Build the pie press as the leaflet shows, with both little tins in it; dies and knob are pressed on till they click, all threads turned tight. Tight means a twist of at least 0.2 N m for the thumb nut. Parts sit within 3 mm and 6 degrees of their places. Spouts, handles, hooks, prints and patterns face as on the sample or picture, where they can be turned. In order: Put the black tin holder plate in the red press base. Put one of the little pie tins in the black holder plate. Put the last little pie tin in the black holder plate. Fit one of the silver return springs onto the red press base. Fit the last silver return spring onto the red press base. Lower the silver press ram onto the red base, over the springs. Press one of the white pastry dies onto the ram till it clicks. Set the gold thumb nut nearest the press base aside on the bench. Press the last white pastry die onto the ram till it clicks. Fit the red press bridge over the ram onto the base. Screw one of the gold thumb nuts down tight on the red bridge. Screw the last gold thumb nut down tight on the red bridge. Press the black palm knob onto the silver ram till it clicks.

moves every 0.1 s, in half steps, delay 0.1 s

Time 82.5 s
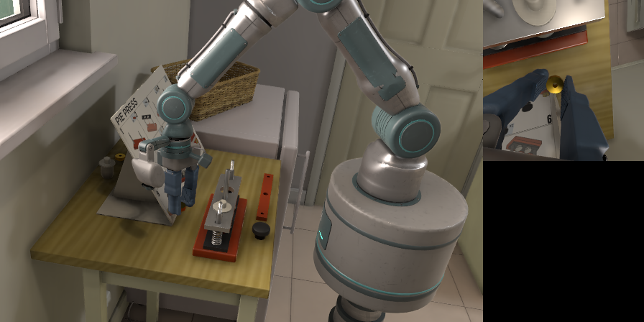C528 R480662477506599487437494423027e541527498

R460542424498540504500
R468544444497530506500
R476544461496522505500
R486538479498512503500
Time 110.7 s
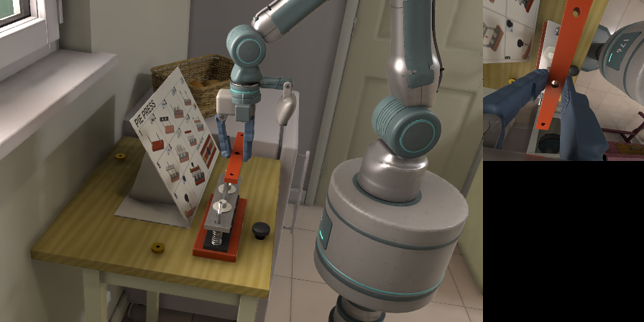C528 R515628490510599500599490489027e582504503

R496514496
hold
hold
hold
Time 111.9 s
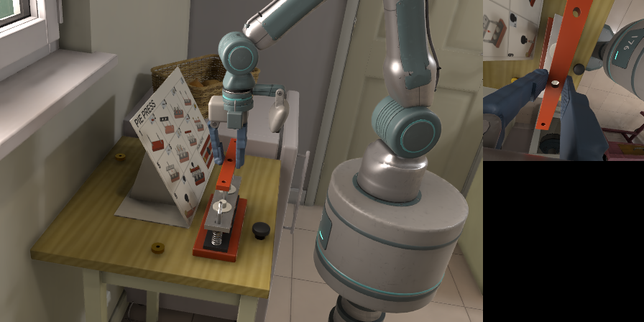C528 R513631489510599500599490489027e578505502

R500512502500500502500
R500524504
R500534504500500502500
R500536502
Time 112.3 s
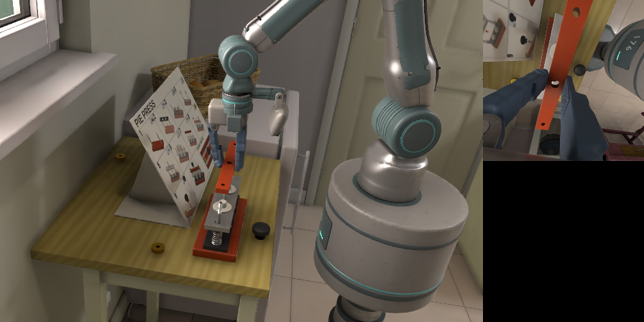C528 R512633489510600500599490489027e577506502

R500536500
R502536500
R502534502
R502530502
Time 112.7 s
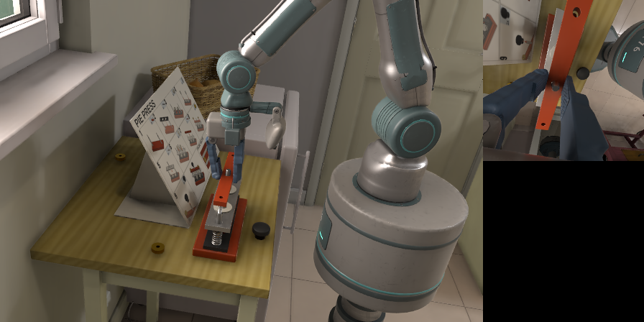C528 R512642489509600500599491489027e571508501

R502524502
R502518500
R502508500
hold
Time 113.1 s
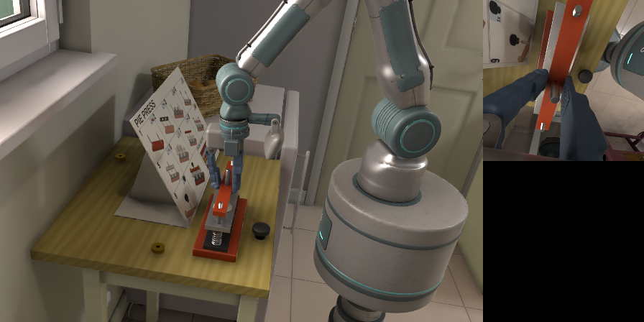C528 R512648489509600500599491489027e567510500

hold
R502498502500500500510
hold
hold
hold
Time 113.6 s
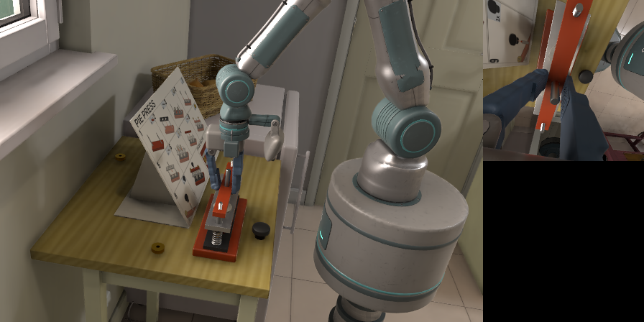C528 R512648489509600500599491489027e566510500

hold
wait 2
R506498499
hold
R506498501
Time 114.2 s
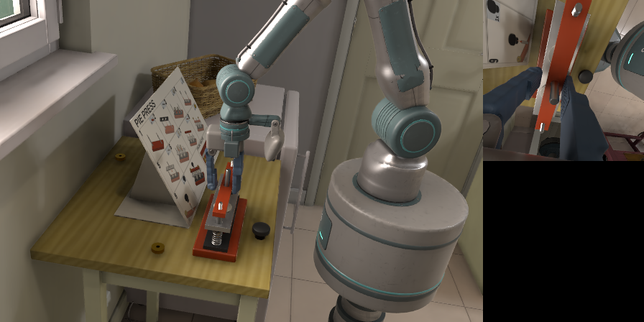C528 R513648489509600500599491489037e567510500

hold
hold
hold
R502478500
R502458500
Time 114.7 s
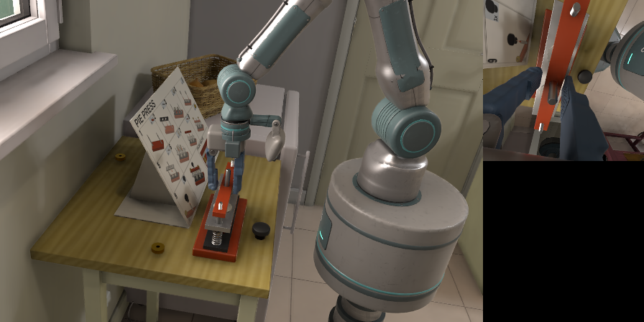C528 R513648489509600500599491489037e567510500

R502436500
R502430500
R497432494500494500500
R493442489500488500500
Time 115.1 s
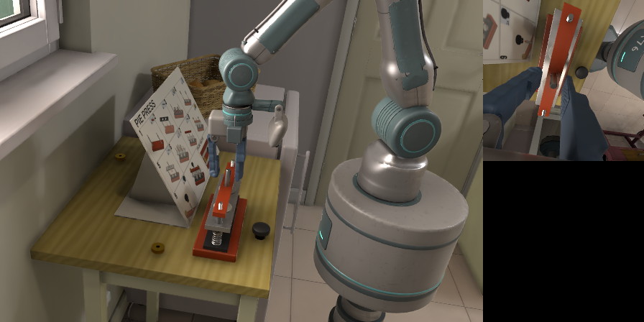C528 R513637489509600500599491489037e575507501

R478460476500480500500
R464478468500470500503
R447502460500458500500
R435526454500448500500
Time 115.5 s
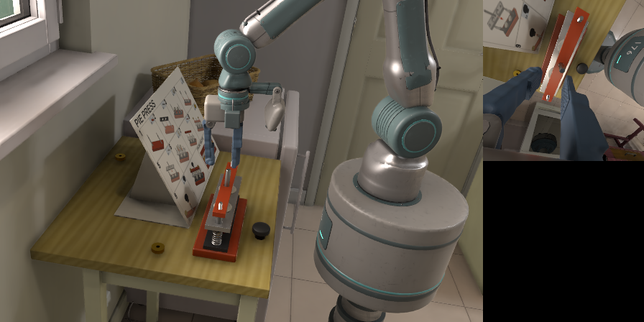C528 R508629484509600501600491502037e576506500

R427554452500440500500
R420576454500434502500
R421588459499436502500
R427592463499440502500
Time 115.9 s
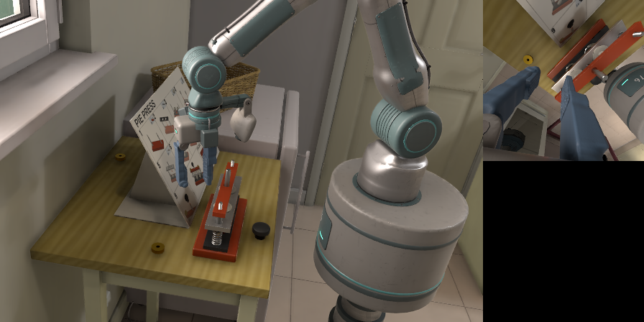C528 R494639475508600505590490542040e560515493

R438588471499446502500
R447582477499454502500
R461572483499466501500
R472562488499476501500
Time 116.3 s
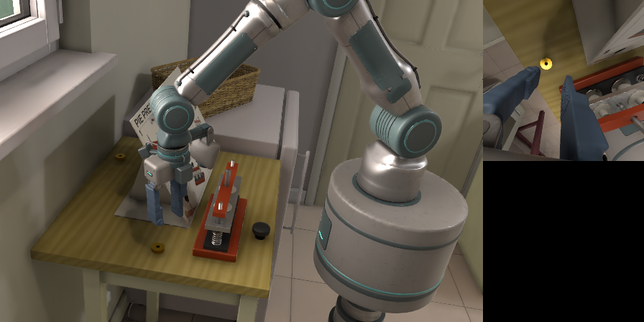C528 R480657469507599507568490573040e543528486

R485546494500486503500
R493532498500494503500
R500516500
hold
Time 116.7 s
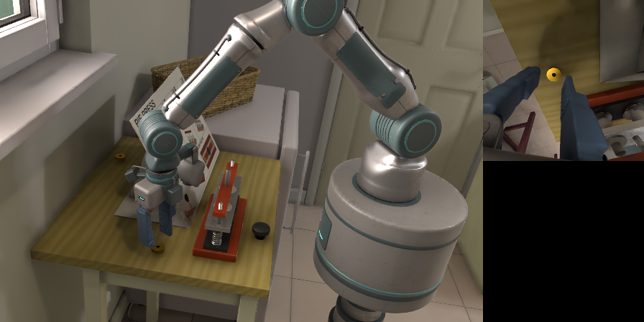C528 R476668466506600508559490580040e537536483

R501498502500500500500
hold
hold
R502516503
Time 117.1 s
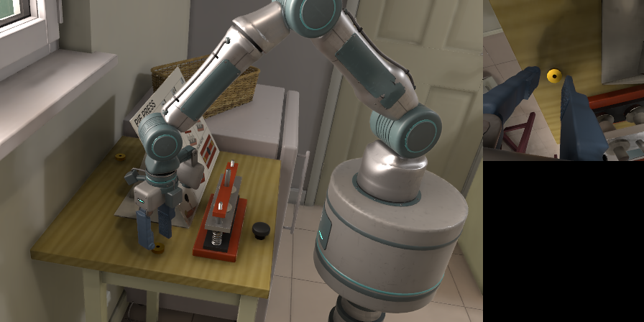C528 R476669466506600508559490580040e536536483

R502534503
R502542503
R500530500
R500516500
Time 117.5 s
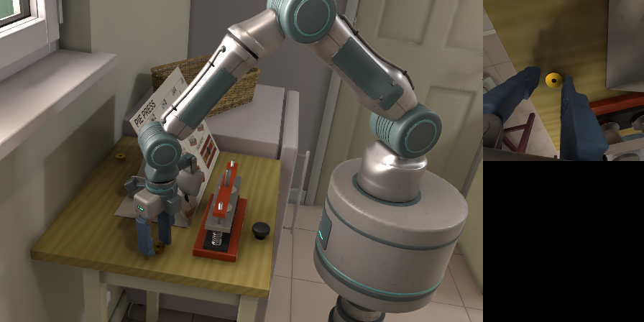C528 R476674467506599508559490580040e533540482

R499504498
hold
R502496499
R503496500500500500478
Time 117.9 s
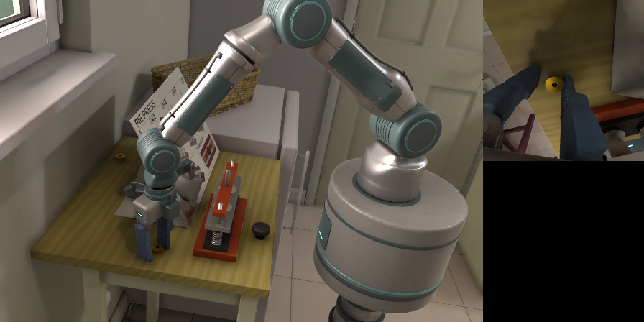C528 R475677466506600508559490580040e532541481

hold
R501498502
hold
hold
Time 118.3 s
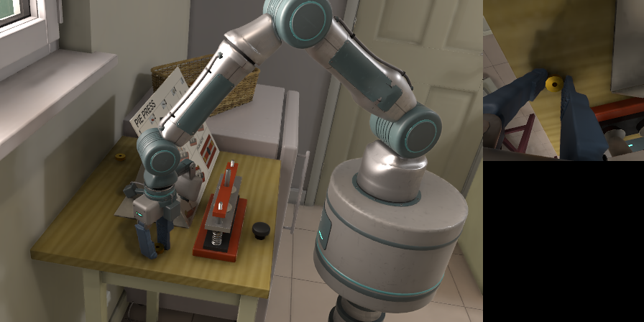C528 R475677466506599508559490580029e532541481

hold
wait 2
R504478502
R507454503498496501500
R518426502498486501500
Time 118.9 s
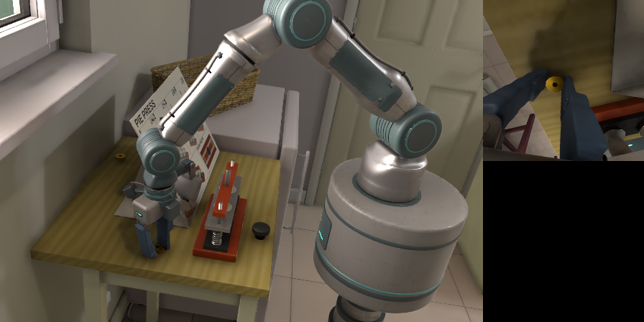C528 R475676466506599508559490580028e533541482

R533410501500474500500
R548394504500458500500
R560388507500448500500
R567390510500442500500
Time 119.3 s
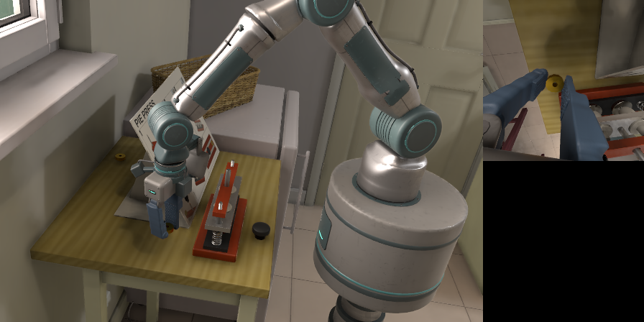C528 R481659466504600508544491589028e544528484

R571398508502440499500
R570414507501442498500
R566434507502448498500
R558460508502456498500
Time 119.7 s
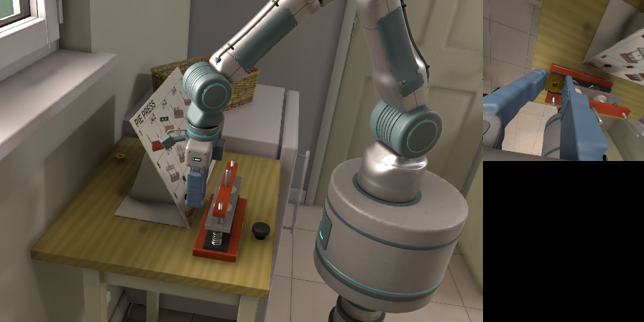C528 R494639468500600509504491599028e563514489

R550482507502464498500
R536504505500476498500
R520516504500488500500
R508514502500496500500
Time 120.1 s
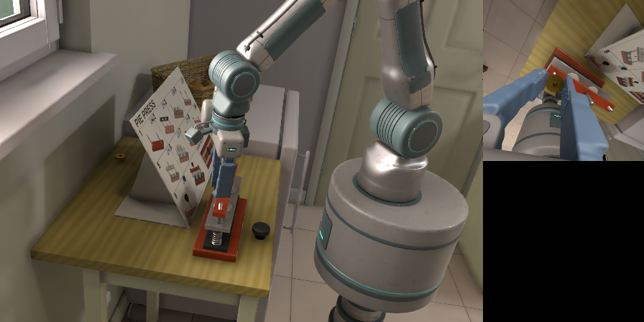C528 R504634469498600510478490597028e572509491

hold
hold
hold
R501510502
R501522502500498500500
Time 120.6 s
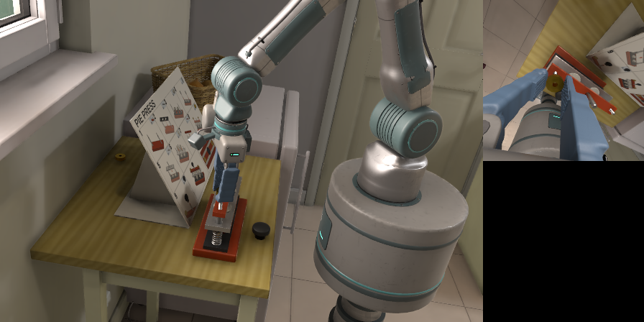C528 R505637469498599510477490597028e572509491

R501528502
R501522502
R501516502
R501520502
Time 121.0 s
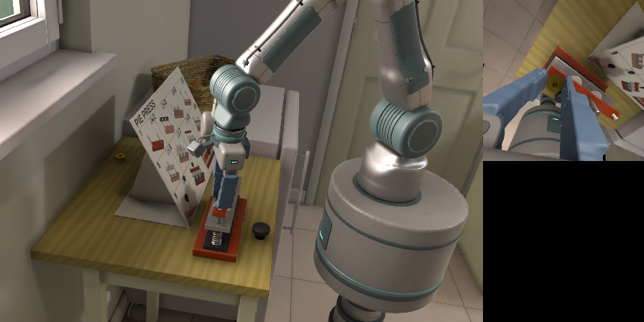C528 R505641469498600510476490596028e569510490

R501522502
hold
hold
R501504502
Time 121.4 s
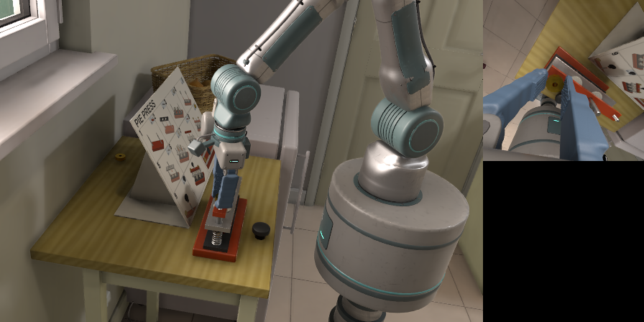C528 R505641469498600508476491597028e569510490

R501488502
R501474502
R504464501
R506470501
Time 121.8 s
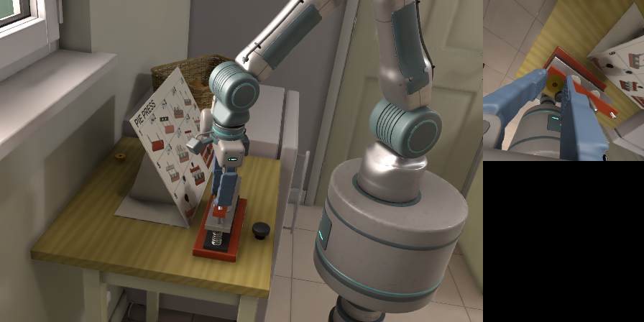C528 R504638469498599510476490596028e570510490

R504482501
hold
hold
hold
R500510500500500502500
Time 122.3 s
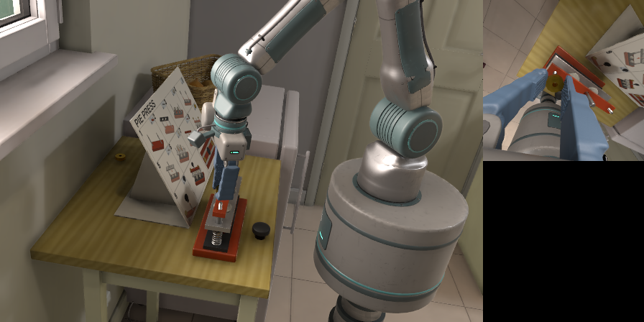C528 R505635469498599510476490596028e572509491

R500524500
R500532500
R502528500
R502522500
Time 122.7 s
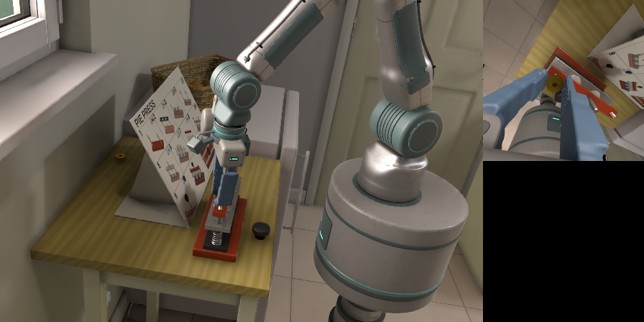C528 R504640468498599510476490596028e570510490

R504516501
hold
R501500502
hold
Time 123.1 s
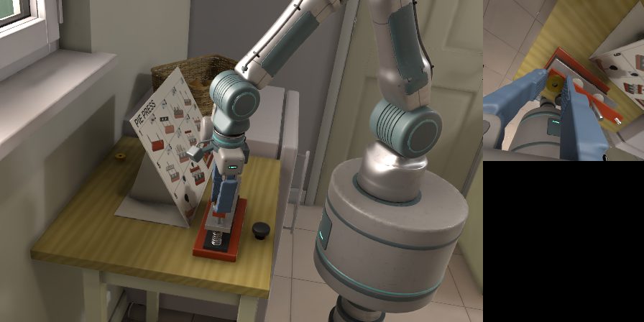C528 R504643469497599510476490597028e568511489

hold
R508500502500540500500
R514500503500580500500
R516500503498606500500
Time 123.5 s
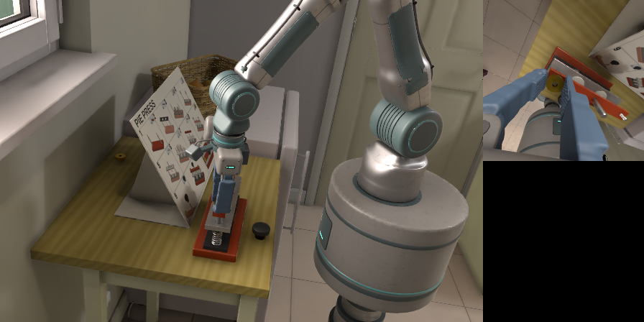C528 R505643469499599510493490599028e567511489

R518500500498614500500
R518500497498620500500
R517500493497622499500
R515500490497622500500
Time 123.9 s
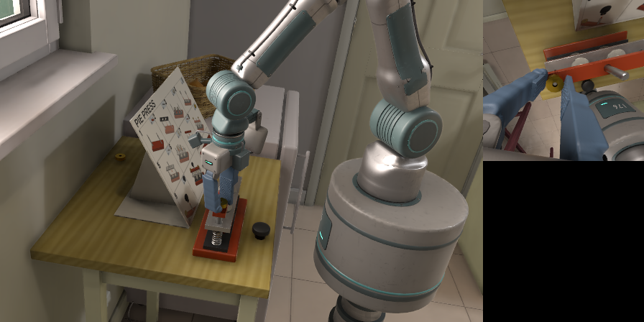C528 R508643468506599508566490575028e566512489

R512500487497622500500
R506500485497622501500
R503500484497622501500
R500500484498622502500
